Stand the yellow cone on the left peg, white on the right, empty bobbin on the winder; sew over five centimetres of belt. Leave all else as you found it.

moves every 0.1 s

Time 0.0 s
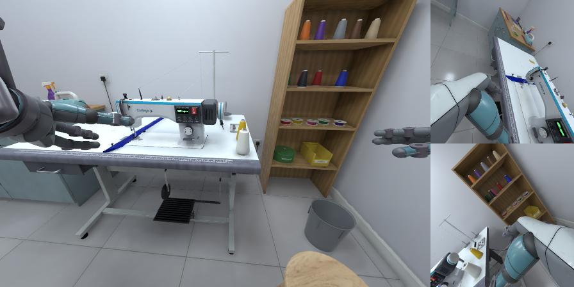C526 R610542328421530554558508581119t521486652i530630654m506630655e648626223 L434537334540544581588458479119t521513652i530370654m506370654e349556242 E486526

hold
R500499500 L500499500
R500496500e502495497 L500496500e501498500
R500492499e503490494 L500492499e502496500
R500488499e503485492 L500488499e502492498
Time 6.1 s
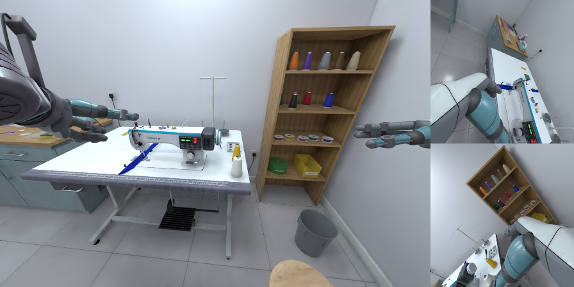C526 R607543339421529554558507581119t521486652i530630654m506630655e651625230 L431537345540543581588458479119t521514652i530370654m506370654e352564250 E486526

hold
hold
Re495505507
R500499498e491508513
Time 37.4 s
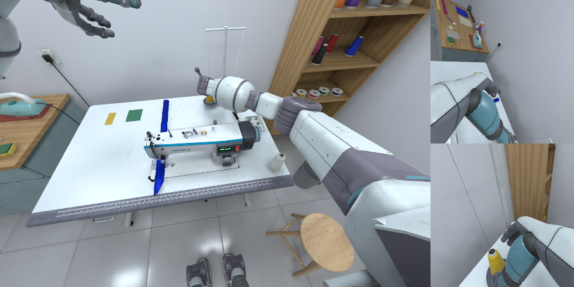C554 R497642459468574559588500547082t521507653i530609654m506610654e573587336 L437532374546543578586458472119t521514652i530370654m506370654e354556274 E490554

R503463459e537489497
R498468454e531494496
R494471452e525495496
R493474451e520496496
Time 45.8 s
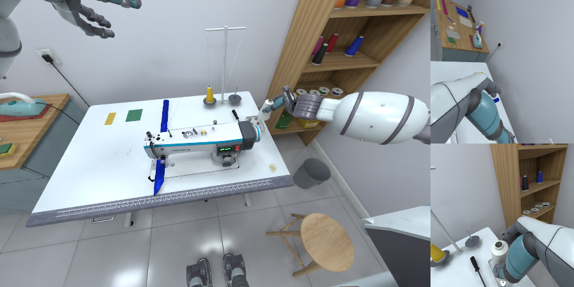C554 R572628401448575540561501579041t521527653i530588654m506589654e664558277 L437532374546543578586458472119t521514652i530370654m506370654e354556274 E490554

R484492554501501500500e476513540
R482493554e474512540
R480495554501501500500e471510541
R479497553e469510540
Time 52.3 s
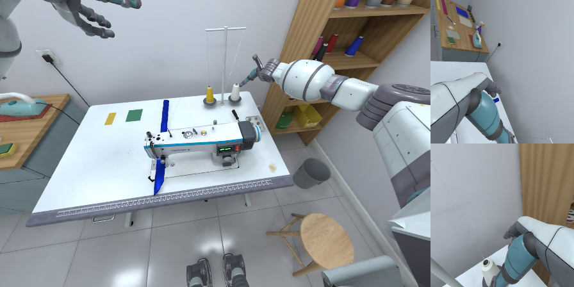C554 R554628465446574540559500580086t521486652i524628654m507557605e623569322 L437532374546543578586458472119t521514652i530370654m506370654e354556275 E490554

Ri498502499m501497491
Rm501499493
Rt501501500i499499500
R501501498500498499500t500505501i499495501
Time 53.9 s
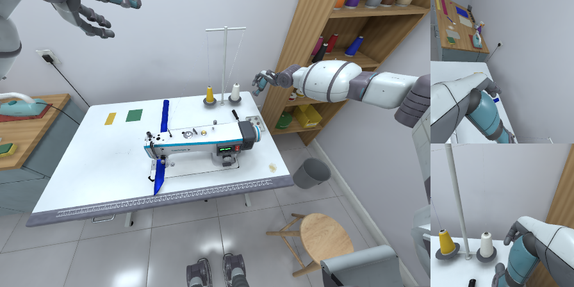C554 R562635447454587515505485599029t524523635i525590636m508554593e636557315 L437532374546543578586458472119t521514652i530370654m506370654e354556274 E490554

R507505485501484492500t500509498i501494499
R507505485502483493500t500509500i501495500
R506505484502483493500e506508493
R507506484502483492500t500498500i500499500
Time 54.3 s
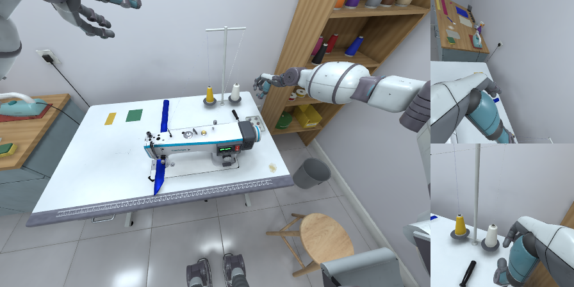C554 R565637442460591509483483597016t524533633i526583635m508554593e639559312 L437532374546543578586458472119t521514652i530370654m506370654e354556274 E490554

R506504485502483492500t501501498i501495498m500500498
R507506484501484492500t500499500i500499500m500501500
R507506485501484492500t500501500m500500501
R507505485501484492500t500504499i500497499m500500499
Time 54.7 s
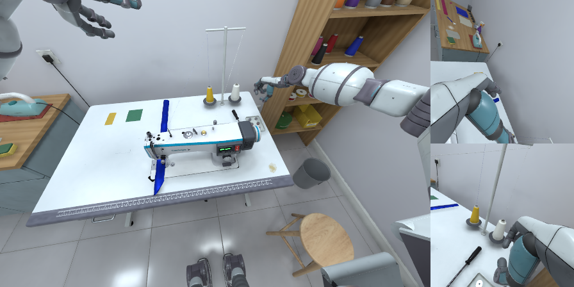C554 R569640434472596503456485588014t524533633i526581635m508555592e641562310 L437532374546543578586458472119t521514652i530370654m506370654e354556275 E490554

R507506484501484492500t500502500i500501500m500500501
R507505484501484493500
R507506483501483493500m500500501
R507507483501483492500e502498498
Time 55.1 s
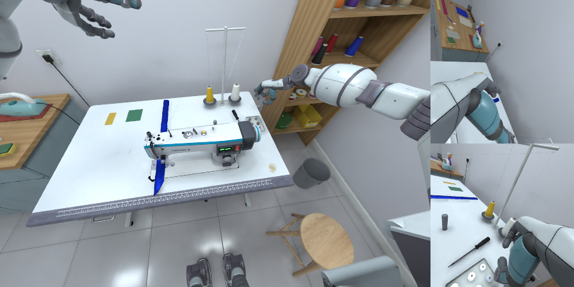C554 R572643427482598499435489575013t524535633i526581635m508554593e642564308 L437532374546543578586458472119t521514652i530370654m506370654e354556275 E490554

R507507483501484492500
R507510482501484492500
R508517481501484492500
R507530481501486493500
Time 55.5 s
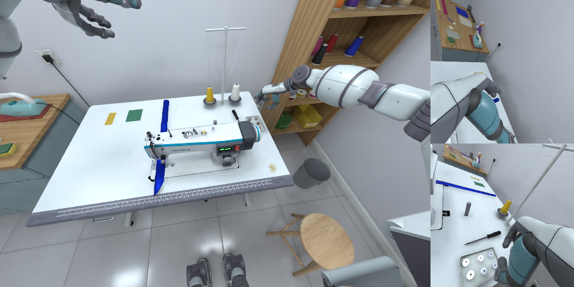C554 R576647419495600499418496557013t524535633i526582635m508554593e643564307 L437532374546543578586458472119t521514652i530370654m506370654e354556275 E490554

R506541483501490495500
R504545487500494497500e496515500
R502539493500497499500e494513502
R501528496
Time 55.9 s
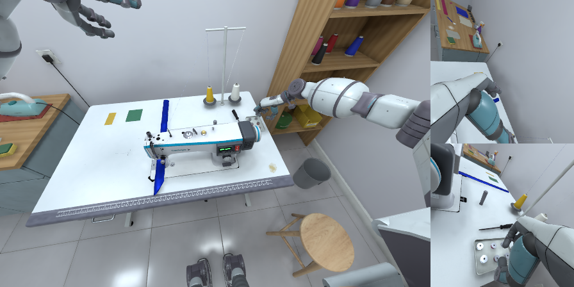C554 R578664414500600500413500548013t524535633i526582635m508554593e641570306 L437532374546543578586458472119t521514652i530370654m506370654e354556274 E490554

R501519497
R501508499
R500503499500500499500
hold
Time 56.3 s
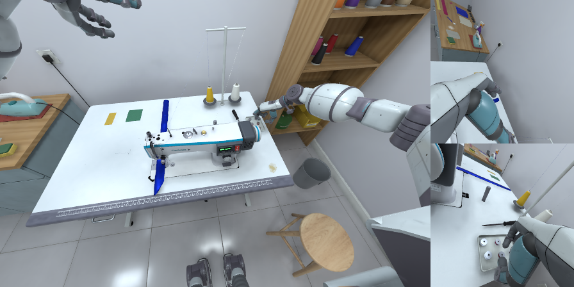C554 R579669413500600500412500548013t524535633i526582635m508554593e641572307 L437532374546543578586458472119t521514652i530370654m506370654e354556275 E490554

hold
R498504496
R496509493
R494516489
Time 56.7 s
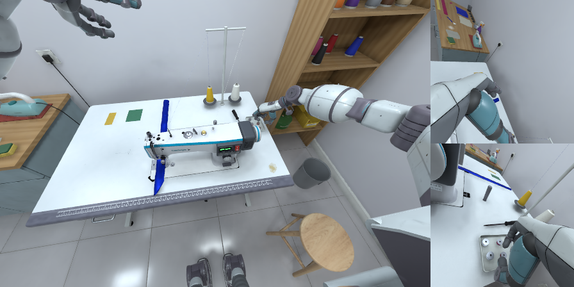C554 R578671412500600499412501548013t524535633i526582635m508554593e641573306 L437532374546543578586458472119t521514652i530370654m506370654e354556275 E490554

R493519488501500501500
R495517491
R499513497
R500510501
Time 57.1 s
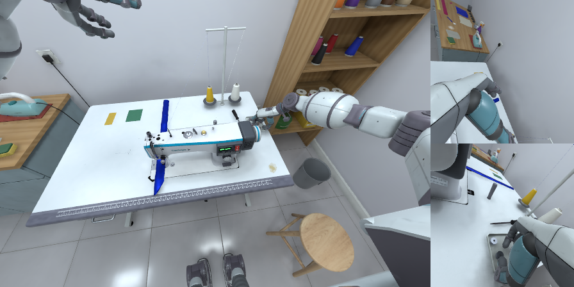C554 R576677408500600500412499548013t524535633i526582635m508554593e641576305 L437532374546543578586458472119t521514652i530370654m506370654e354556275 E490554

R500511500
R499509500
R500507500
Re498500502
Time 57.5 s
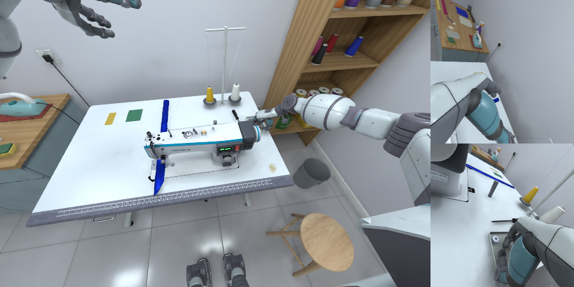C554 R576681409500600500412500548012t524535633i526582635m508554593e640578306 L437532374546543578586458472119t521514652i530370654m506370654e354556275 E490554

R501506500
hold
Rt500498502
hold
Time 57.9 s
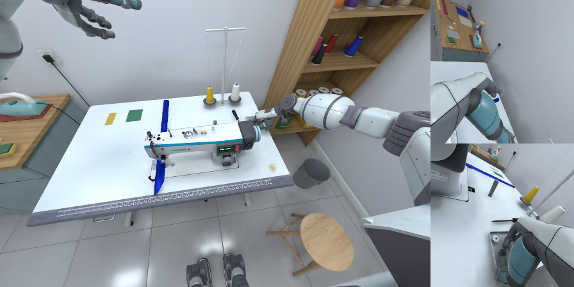C554 R576681409501600500412500548012t524536632i526582635m508554593e639577306 L437532375546543578586458472119t521514652i530370654m506370654e354556275 E490554

R501504500
R501502500t500501501i500499500
Rt500505501i500496501
Rt500505500
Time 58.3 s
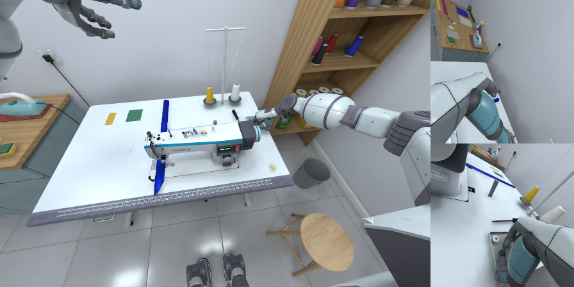C554 R575681409500600500412500548011t525536633i526580635m508554593e639577306 L437532374546543578586458472119t521514652i530370654m506370654e354556275 E490554

Ri500495500
Ri500495500
R501502500i501495500
Rt500502500i501495500
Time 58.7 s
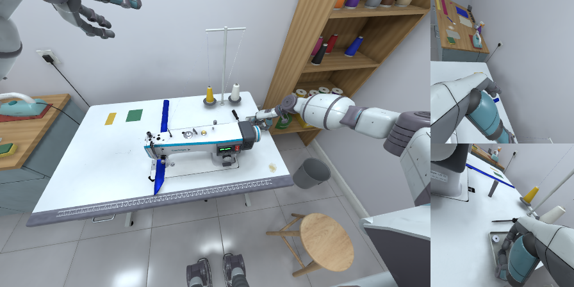C554 R575681409500600500412500548004t525540633i526575636m509554593e639577306 L437532374546543578586458472119t521514652i530370654m506370654e354556275 E490554

Rt499499500i500499499m500500499
Rt500501499i500498498m500500496
hold
R501501500t500504499i500496499m500500496
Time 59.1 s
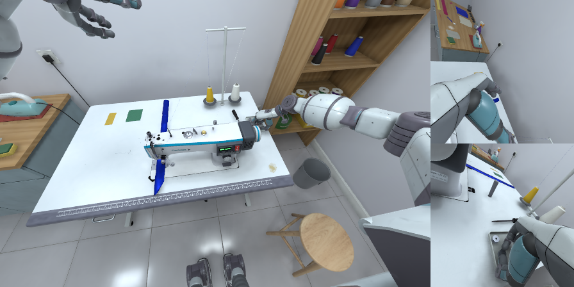C554 R575681409500600500412500548004t524540633i527574635m509554590e640577306 L437532374546543578586458472119t521514652i530370654m506370654e354556275 E490554

R501499500m500500496
R501496500m500500496
R501494500m500500496
R501492500t500501500m500500496
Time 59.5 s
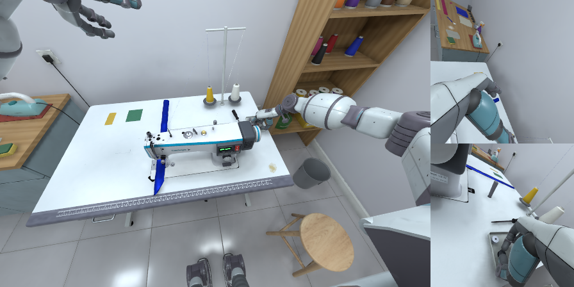C554 R576679408500600500412500548002t524541633i527572635m509554585e640577305 L437532374546543578586458472119t521514652i530370654m506370654e354556275 E490554

R500491500i500499500m500500498
R499491499t501501500m500500501
R499491500
R501492500
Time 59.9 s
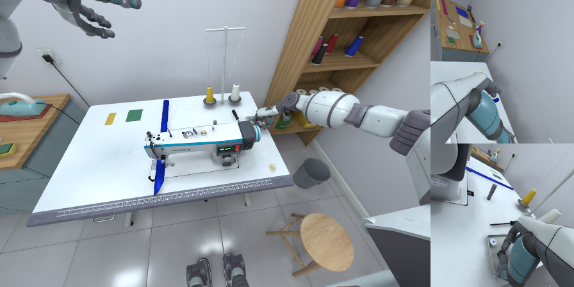C554 R575676408500600500412499548002t524541633i527572635m509554584e641575305 L437532374546543578586458472119t521514652i530370654m506370654e354556275 E490554

R501494500
hold
hold
hold
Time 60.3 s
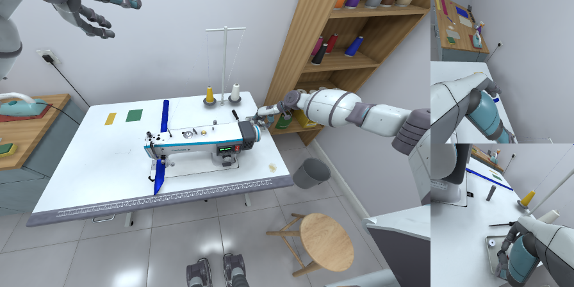C554 R576674408500600500412499548002t524541633i527572635m509554584e642574304 L437532374546543578586458472119t521514652i530370654m506370654e354556275 E490554

R500494500t501503499i501498499
R500486499
R500471497t501504499i501496499e510483496
R500460494e513477494
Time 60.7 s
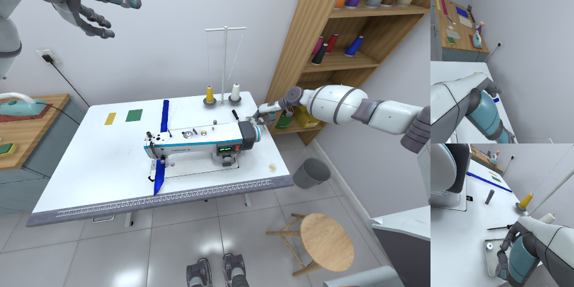C554 R576666407500600501412499548001t525542633i527572636m509554584e644570303 L437532374546543578586458472119t521514652i530370654m506370654e354556274 E490554

R499450491e516474490
R498447486499499500500
R496448480m500500501
R494449476i500497498
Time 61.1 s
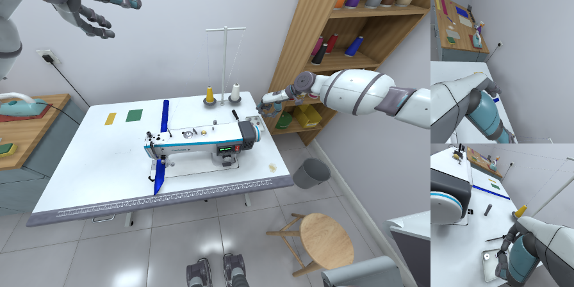C554 R575644401500600501412500548001t525542633i527572636m509554585e652560298 L437532374546543578586458472119t521514652i530370654m506370654e354556274 E490554

R493452472499499500500
R491454468m500500501e518479478
R490456465499498501500m500500502e517481477
R489457464e516484476
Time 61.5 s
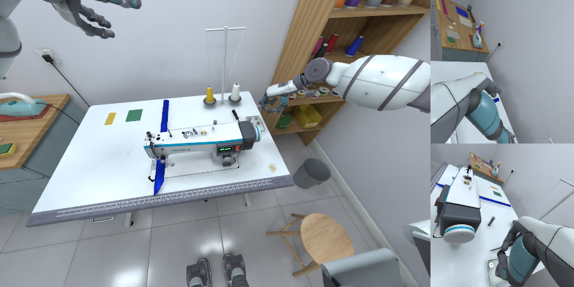C554 R571624387500600501411500546001t525542633i527572636m509554587e659552288 L437532374546543578586458472119t521514652i530370654m506370654e354556274 E490554

R484459464499500500500e513487479
R478463464499502500500e510490483
R469468467499505500500e507491489
R462475469499507500500e501493499
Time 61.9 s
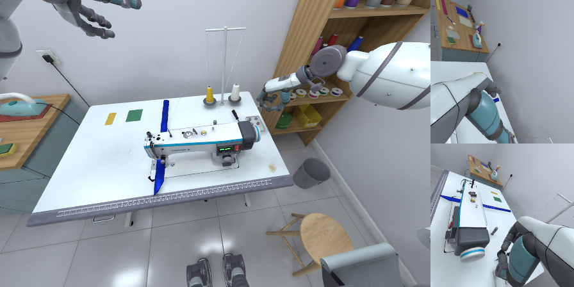C554 R560610373500600501414500551001t525542633i527572636m509554587e663547281 L437532374546543578586458472119t521514652i530370654m506370654e354556275 E490554

R454483474499510500500e496496509
R449490478499512501500e490499518
R446495482499514501500
R445499484500514500500
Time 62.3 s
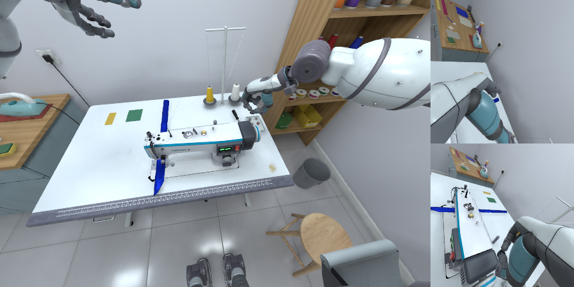C554 R539606364500600500424500566001t525542633i527572636m509554587e660546288 L437532374546543578586458472119t521514652i530370654m506370654e354556275 E490554

R445501484500515500500
R445500484500515500500e470505541
R445500485500514500500e465505544
R445501486500513500500e458506546
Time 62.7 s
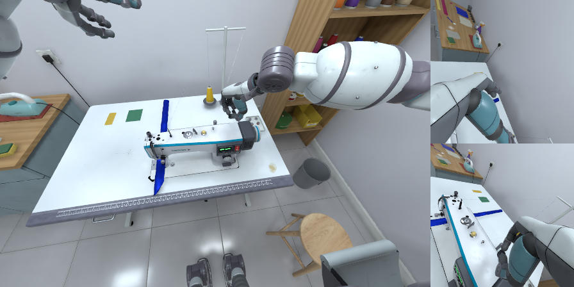C554 R516606357500600500440500580001t525542633i527572636m509554587e647549305 L437532374546543578586458472119t521514652i530370654m506370654e354556275 E490554

R445503488500512500500e453508547
R444503490501510500500e447508546
R444506492500507500500e446510542
R444505495500504500500e444508538
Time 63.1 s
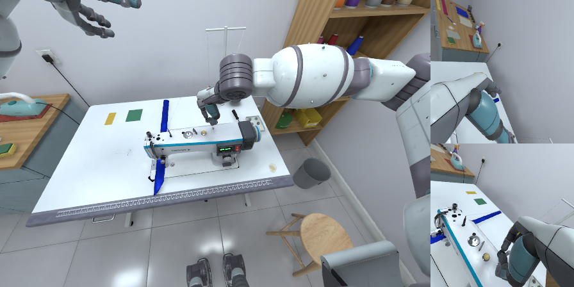C554 R493607353500600499451500587001t525542633i527572636m509554587e626552324 L437531374546543578586458472119t521514652i530370654m506370654e354556275 E490554

R448508496500502500500e446509532
R454508497501501500500e452508525
R466505499
R479504500
